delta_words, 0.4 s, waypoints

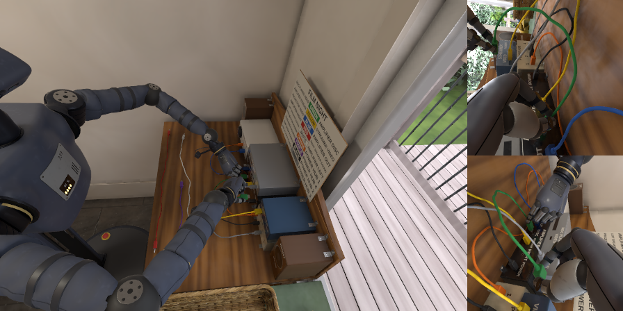R 97 731 462, 63 76 12, -14 -4 99, 7, tips 14 31 124, 16 61 126, 7 45 64, -10 43 57, -22 41 52. L 94 828 631, 68 73 3, -15 11 98, 0, tips 15 -38 125, 17 -53 126, 6 -45 64, -10 -42 58, -22 -41 52. Base. Camera 870, 7 74 67, 100 -9 0

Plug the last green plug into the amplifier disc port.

R near 1 close 7t501509498i501491498m500500500r500500500l500500500 L right 2 up 1 tipaway 0 open 1t501490497i501510496m500500500r500500500l500500500 B500500500
